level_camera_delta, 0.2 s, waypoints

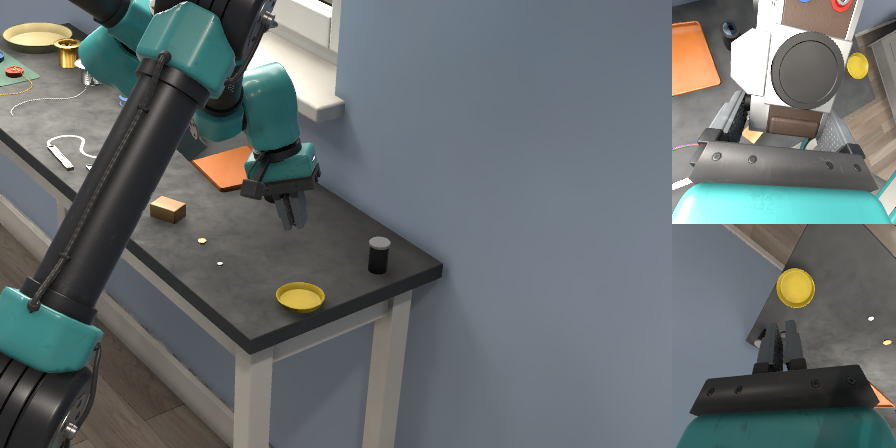R -8 801 1427, 27 96 -7, -95 28 15, 8. L -178 786 1637, 67 74 -2, 9 -12 -99, 83. Camera 945, 3 49 87, 100 -7 0

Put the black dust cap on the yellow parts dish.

R509524495505513510492 L495501512491486505488
